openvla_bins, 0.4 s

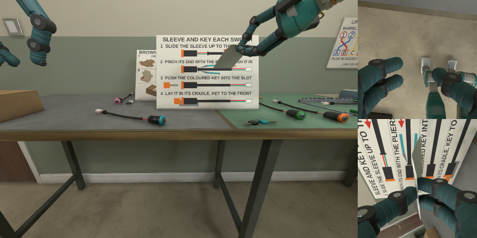R 181 -204 357, -47 12 87, 8 99 -9, 0, tips 0 -8 144, 12 6 146, -12 7 145. L -256 -103 205, 0 94 34, 100 -3 7, 34, tips 0 26 145, 12 -25 147, -12 -25 146. Base. Head -4 20. Camera 943, 0 -94 -34

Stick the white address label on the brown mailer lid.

128 128 128 128 128 128 0 128 128 128 128 128 128 128 128 128 128 128 128 128 128 128 69 128 128 128 128 128 128 128 128 128 130 184 126 128 128
